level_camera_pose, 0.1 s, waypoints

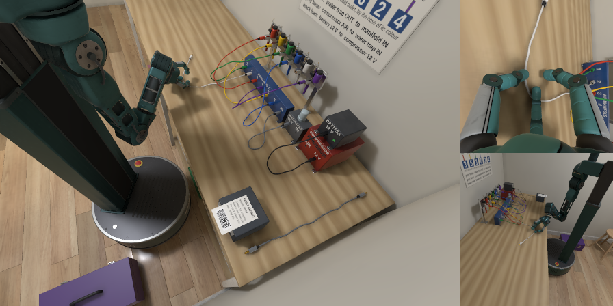R -154 649 830, 47 64 61, 88 -39 -27, 30, tips 0 -24 153, 20 11 152, -20 12 152. Base. Camera 1432, 8 84 54, 100 -9 0
R461662458547564561588461473030t500500500i500500500m500500500 B500500500

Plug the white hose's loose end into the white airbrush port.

R462658460546565561589461475031t500499501
